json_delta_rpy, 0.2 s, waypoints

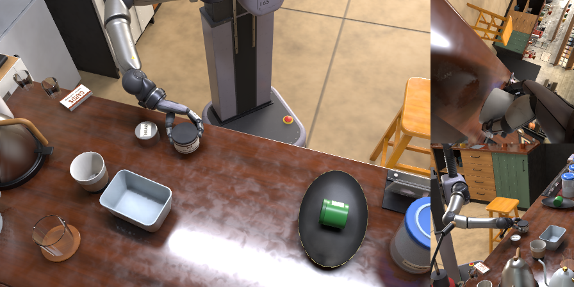R 391 -413 45, 80 -17 -57, 20 98 0, 62, tips 13 3 105, 18 78 106, 3 78 106, -10 77 102. Camera 1085 -567 1024, -54 18 -82, 42 90 -7

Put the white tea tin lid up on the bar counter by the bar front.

{"arm": {"position": {"x": 1.6, "y": -0.2, "z": -1.6}, "rotation": {"roll": 0.2, "pitch": 0.2, "yaw": -0.2}, "grip": 0.60, "thumb": {"thumb_x": 0.8, "thumb_y": 31.8, "thumb_z": -4.1}, "index": {"index_x": -0.2, "index_y": -18.9, "index_z": -0.6}, "middle": {"middle_x": 0.5, "middle_y": -8.1, "middle_z": -0.3}, "ring": {"ring_x": -0.1, "ring_y": -5.0, "ring_z": 0.2}}}
